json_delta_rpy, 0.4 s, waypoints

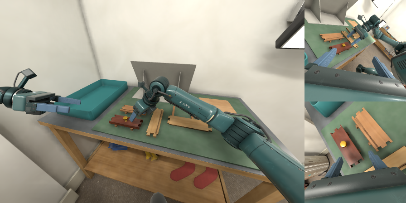R 510 93 77, 20 48 -85, 82 -55 -11, 78. L 415 317 195, 27 -90 -35, -86 -39 33, 110. Base. Camera 119 4 408, 84 4 -53, 5 -100 0

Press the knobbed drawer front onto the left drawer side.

{"right": {"position": {"x": -6.2, "y": 33.6, "z": -13.1}, "rotation": {"roll": 5.0, "pitch": -10.8, "yaw": 20.3}}, "base": {"forward": -0.1, "left": 0.0, "turn_left": 0.0}}
